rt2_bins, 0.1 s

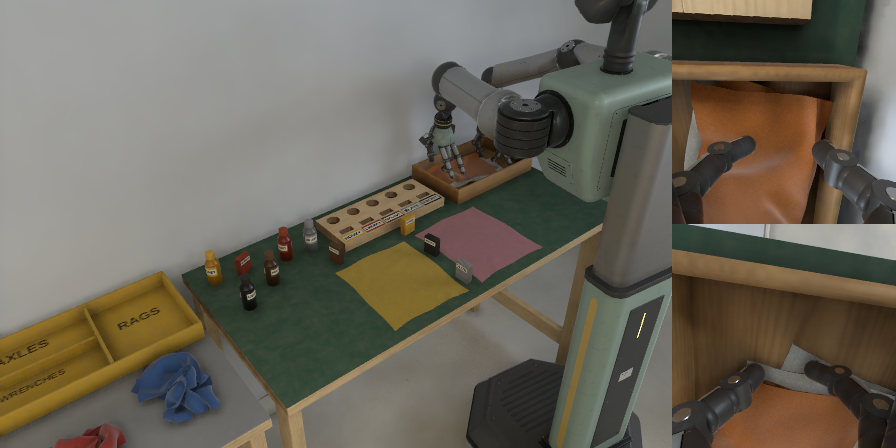R 678 -196 27, 0 -1 -100, -93 -37 0, 31, tips 0 -25 145, 23 100 131, 0 24 146, -23 103 129. L 669 27 70, 9 2 -100, 99 10 9, 45, tips 0 32 145, 23 -101 131, 0 -30 146, -23 -102 129. Base. Camera -824 1104 1083, 75 -34 -57, -45 -89 -6

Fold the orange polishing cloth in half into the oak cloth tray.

0 129 127 128 128 128 126 201 128 131 128 128 128 129 128 126 128 128 128 128 128 128 128 128 128 128 165 128 128 128 128 128 128 128 128 128 128 128 128 128 128 128
